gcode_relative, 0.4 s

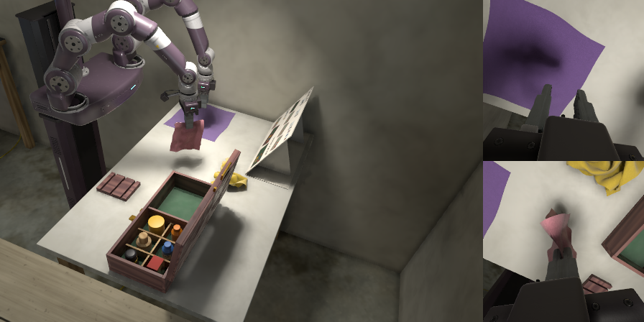R 449 -3 203, 2 1 -100, 69 -73 1, 3. L 399 252 148, 1 0 -100, 26 -97 0, 36. Base. Camera 972 -1059 1060, -20 73 -66, 93 35 11

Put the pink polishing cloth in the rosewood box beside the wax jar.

T1 G91 G1 X36.4 Y-40.1 Z7.2 A1.1 B-2.0 C-14.5 S1.4
T2 G91 G1 X-0.2 Y-0.3 Z0.1
